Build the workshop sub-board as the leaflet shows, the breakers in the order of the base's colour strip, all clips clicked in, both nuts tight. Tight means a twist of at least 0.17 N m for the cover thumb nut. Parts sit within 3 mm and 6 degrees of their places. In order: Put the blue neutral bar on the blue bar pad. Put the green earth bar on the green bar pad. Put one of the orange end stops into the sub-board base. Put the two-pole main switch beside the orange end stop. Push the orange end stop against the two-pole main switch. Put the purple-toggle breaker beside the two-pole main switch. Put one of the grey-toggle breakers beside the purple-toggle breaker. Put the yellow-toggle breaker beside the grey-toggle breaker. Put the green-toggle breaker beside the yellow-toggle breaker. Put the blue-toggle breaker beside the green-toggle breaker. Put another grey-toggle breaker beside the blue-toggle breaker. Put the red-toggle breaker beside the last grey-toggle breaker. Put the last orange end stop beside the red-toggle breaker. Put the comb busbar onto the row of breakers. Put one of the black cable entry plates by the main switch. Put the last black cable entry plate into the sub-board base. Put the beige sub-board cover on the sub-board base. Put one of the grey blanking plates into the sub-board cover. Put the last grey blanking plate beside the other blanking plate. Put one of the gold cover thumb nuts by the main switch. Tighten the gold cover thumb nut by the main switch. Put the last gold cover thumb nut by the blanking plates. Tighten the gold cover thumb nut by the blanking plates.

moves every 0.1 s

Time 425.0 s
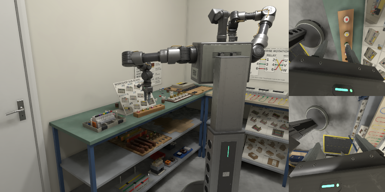C514 R684526733500600500533500594110e736455696 L506624691500600500460500592057e472532647

L541500534499510500500
L535500530500509500500e515503549
L526500521500507500500e513495538
L516500513500504500500e509493525
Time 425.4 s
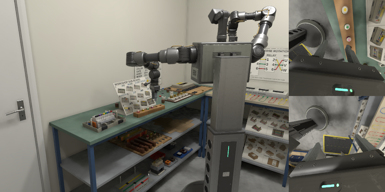C514 R684526733500600500533500594110e736455696 L520624703499600500472500596057e477534667

L508500506
hold
hold
hold
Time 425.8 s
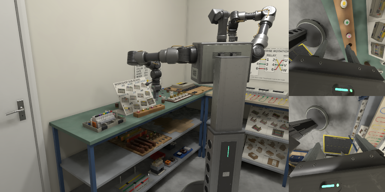C514 R684526733500600500533500594110e736456696 L522624705500600500473500596057e479533670

hold
L500499500500501500500 B502500499
B506500495
B513500490
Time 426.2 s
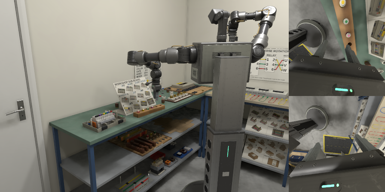C514 R685526733500600500534500594110e736456695 L523624707500600500475500597057e479533673

B521500486
B529500484
B536500481
B542500476
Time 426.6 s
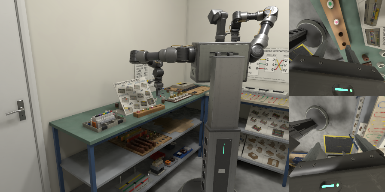C514 R693526739500600500541500591110e741456698 L529624726500600500482500598057e483533695

L500501501 B548500470
R501500500 B553500464
B558499458
L502500501 B563499451
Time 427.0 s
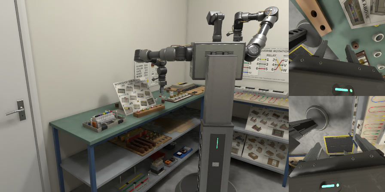C514 R705526753500600500551500586110e748456707 L540624758500600500494500600057e491533734

B567499448
L502500502 B569498445
R501500500 B573498439
B574497437
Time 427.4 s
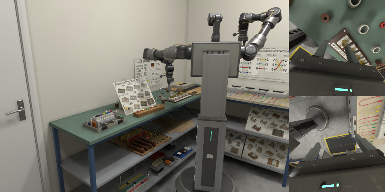C514 R725526769500600500565500576110e760456716 L563624801500600500510500600057e511533784

B575497436
B576496434
B575497436
B574497437
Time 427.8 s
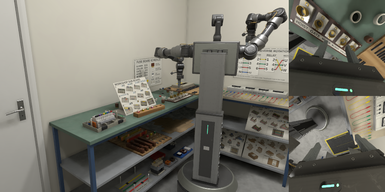C514 R749526781500600500577500563110e774456722 L596624842500600500528500596057e541533834

B572497439
B569496440
B566497443
B562497448
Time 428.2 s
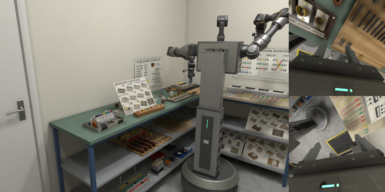C514 R774526788500600500587500549110e788456726 L633624874500600500544500590057e578533876

B558497453
B552498455
B547498461
B540498467
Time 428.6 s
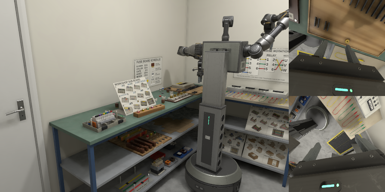C514 R793526791500600500593501538110e799456727 L664624893499600500555501584057e610533903

B534499472
R498499498 L498499498 B526499479
B519499485
R497499500 L497500499 B512499490
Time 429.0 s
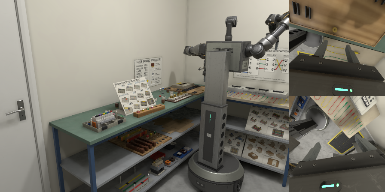C514 R803526791499600500595501531110e805456727 L682624902499600500560501580057e628533915

hold
hold
hold
hold
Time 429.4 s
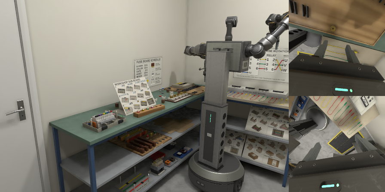C514 R803526791500600500595500531110e805455728 L683624903499600500561500579057e629533916

hold
hold
hold
hold
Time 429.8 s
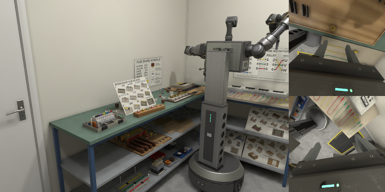C514 R804526791500600500595500531110e805455728 L683624903499600500561500579057e629533916

hold
L492500504 B500500500
L484500509
L471500517500501500500
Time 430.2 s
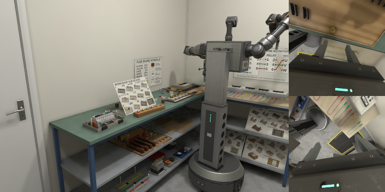C514 R804526791500600500595500531110e805455727 L680624904499600500561500579057e626533916

L461500522
L454500526500501500500
L453499527500501499500
L453499527
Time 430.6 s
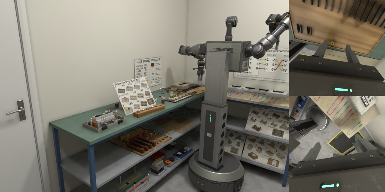C514 R804526791500600500595500531110e805456727 L664624914500600500562500578057e609531909

L453500526500501500500
L453500527500502500500
L454500527
L457500525501501500500
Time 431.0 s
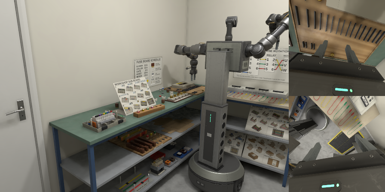C514 R804526791500600500595500531110e805456727 L645624925500600499564500577057e596529901

L463500521
L472500516
L483500510500501500500
L492499505
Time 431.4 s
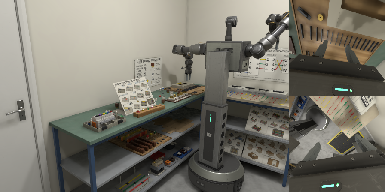C514 R803526791500600500595500531110e805456727 L633624932501600500564500577057e591528898

hold
hold
hold
hold
L497500494
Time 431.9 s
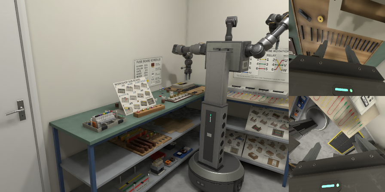C514 R804526791500600500595500531110e805455728 L633624932500600500565500576057e591528897

L493500487
L486500475
L481500467
Re500500499 L474503466e474497474
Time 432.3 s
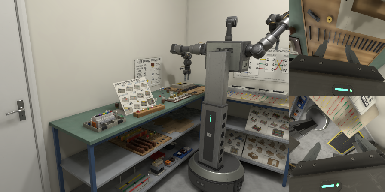C514 R804526791500600500595500531110e805455728 L627624922500600500565500576057e585527892

L471506474e477499475
L472511499
L475516522
L478518538
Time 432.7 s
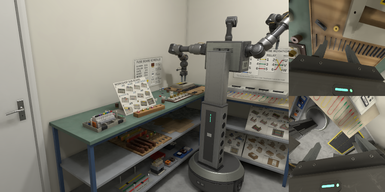C514 R803526790500600500595500531110e805455727 L616629923501600500565500576057e580526887

L480518541
L480517540
L480517538
L482515534
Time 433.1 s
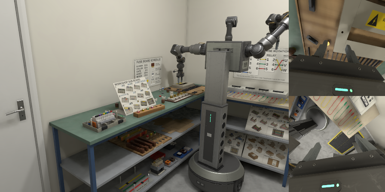C514 R804526791500600500595500531110e805456727 L608636939501600499565500576057e587529894

L485513530
L491512519
L496511509
L499506502
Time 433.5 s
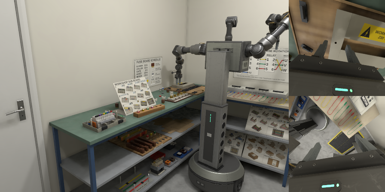C514 R804526791500600500595500531110e805456727 L605641946501600500565500576057e593532899

hold
hold
L500500499
hold
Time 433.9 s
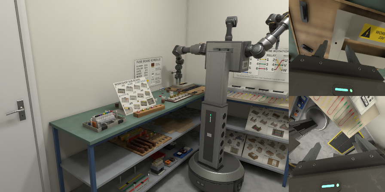C514 R804526791500600500595500531110e805455727 L605641945500600500565500576057e593532899

hold
L500505499
L500510498
L500514498
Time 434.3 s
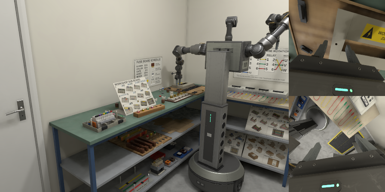C514 R804526791500600500595500531110e805456727 L605644945500600500565500576057e594532899

L500515499500499500500
L501514500
L500511500
hold
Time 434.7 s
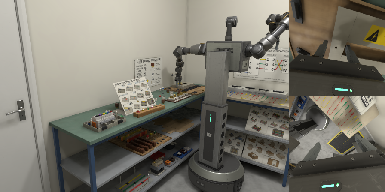C514 R804526791500600500595500531110e805455727 L605649945500600500564500577057e596535901

L500502499
hold
L500500500500500500460
L500500500500500500460
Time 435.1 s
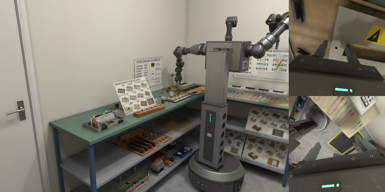C514 R804526791500600500595500531110e805455727 L605649945500600500564500577057e597535901

L500500500500500500460
L500500500500500500460
L499499499500500500460
hold
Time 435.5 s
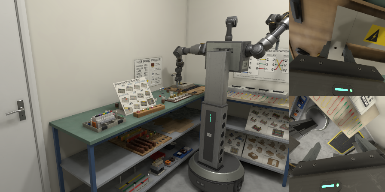C514 R804526791500600500595500531110e805456727 L605649945500600500564500577039e597535901

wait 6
L501499500
hold
hold
L501492500
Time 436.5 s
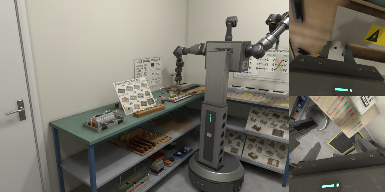C514 R804526791500600500595500531110e805455727 L605649945500600500564500577039e597535901

L501485499
L504477494
L508474486
L514481472
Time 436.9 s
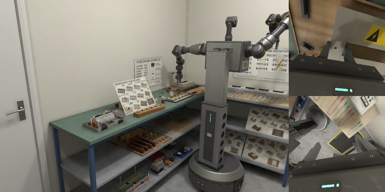C514 R804526791500600500595500531110e805455728 L607642943500600500564500577039e592531898

L520491461
L524498455
L525499455
L524500456
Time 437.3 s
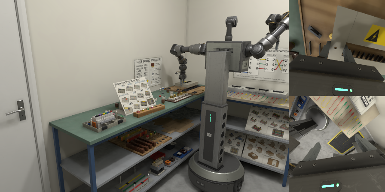C514 R804526791500600500595500531110e805455728 L616640924500600500564500577039e585528893

L522501458500501499500e493499492
L517507468e499502498
L512514478e505505502
L506517490
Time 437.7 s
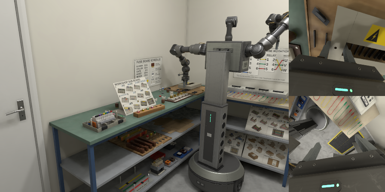C514 R804526791500600500595500531110e805456727 L622644913500600499564501576039e585529892

L502516497
L500512501
L500508500
L500504499
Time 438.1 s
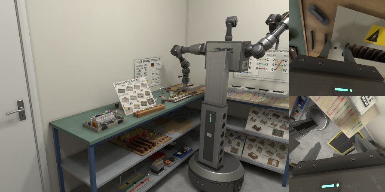C514 R804526791500600500595500531110e805455727 L622648913500600499564501576039e588530895

L500502499501500500518
hold
hold
hold
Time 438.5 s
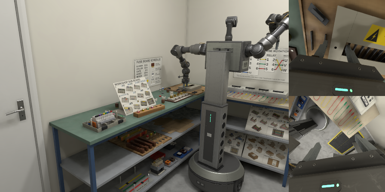C514 R804526791500600500595500531110e805455727 L622649912500600500564500576057e588531895

hold
hold
L500498500
L500494500
L500489500
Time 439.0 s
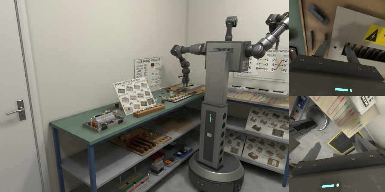C514 R804526791500600500595500531110e805455727 L622648913500600500564500576057e587530894

L500483500
L500480500
L500482500
L500488499
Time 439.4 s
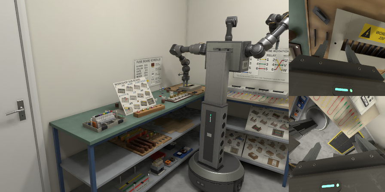C514 R804526791500600500595500531110e805455727 L622641913500600500565500576057e584528891

L500494499
hold
hold
hold
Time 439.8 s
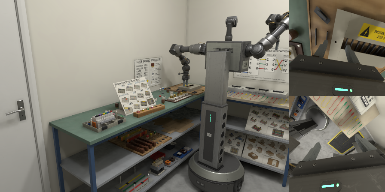C514 R804526791500600500595500531110e805455727 L622640913500600500564500576057e583528890

L500500500
hold
L500498500
L500491500
L501481500500500500503
L503468503
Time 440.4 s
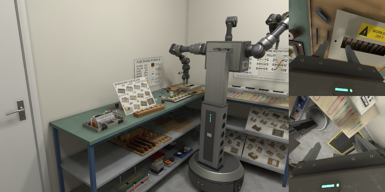C514 R804526791500600500595500531110e805455727 L622636913500600500565500576057e582527889

L507461508e492497490
L517469520
L528482534
L536494543
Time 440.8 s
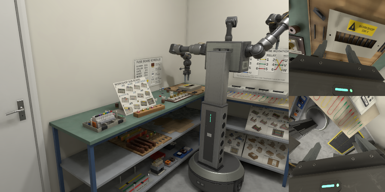C514 R803526790500600500595500531110e805456727 L628624920500600500565500576060e583527891

L538499546
L539501546e542506534
L538500545e545504532
L537499543e546503528
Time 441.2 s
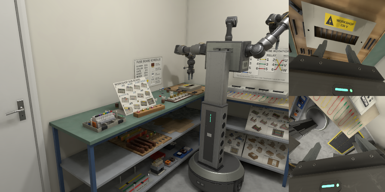C514 R804526791500600500595500531110e805455728 L643624938500600499564500576060e600530904

L536499543e548504526
L535500541e548503522
L532500538
L523500528
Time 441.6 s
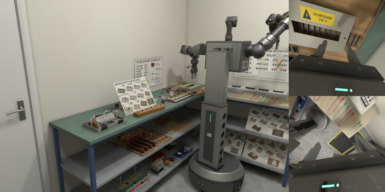C514 R804526791500600500595500531110e805455727 L657624954500600499565500576060e619531913

L514499517
L506499507
hold
hold
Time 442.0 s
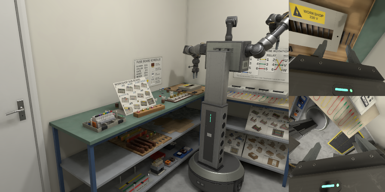C514 R804526791500600500595500531110e805455727 L661624958500600500565500576060e625532915

hold
hold
hold
L500500500
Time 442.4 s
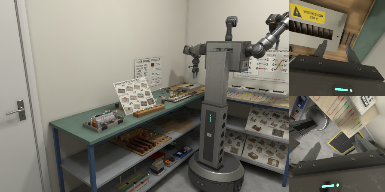C514 R804526791500600500595500531110e805455727 L661624958500600500565500576060e625532915

L500502500
L500507500
L500517500
L500527500
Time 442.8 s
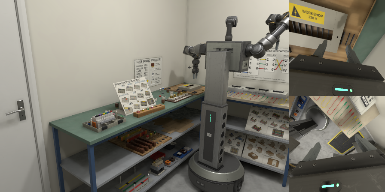C514 R804526791500600500595500531110e805455727 L661627959500600500564500576060e626533916

L500533500
L500531500
L500525499
L500516499
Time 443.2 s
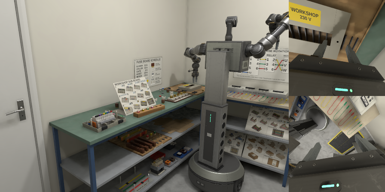C514 R804526791500600500595500531110e805455727 L661638959500600500565500576060e630539916

L500508499
hold
L500500500
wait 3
L500505500
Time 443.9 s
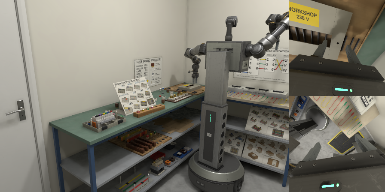C514 R804526791500600500595500531110e805455727 L661641958500600500565500576060e630540916

L500510500
L500515499
L500516500
L500515500
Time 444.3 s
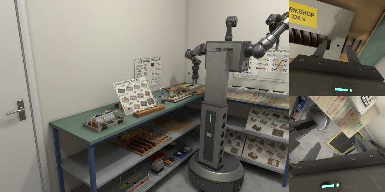C514 R804526791500600500595500531110e805455727 L661646958500600500565500576060e632543916

L499511500
L500505500
hold
hold
